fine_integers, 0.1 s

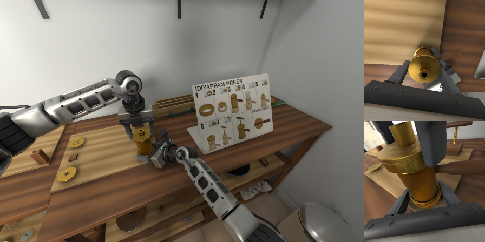R 483 215 28, 31 86 -41, 94 -34 0, 69. L 485 219 122, 1 0 -100, 33 -94 0, 70. Base. Camera 126 12 480, 79 11 -61, 14 -99 0
48307,21521,2787,-18143,-12659,-11773,6936,48481,21887,12212,-30961,-5274,-220,6976,0,0,0

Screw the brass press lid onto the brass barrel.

48274,21550,2789,-18149,-12693,-11767,5909,48480,21884,12213,-31290,1958,-223,5942,-19,2,1
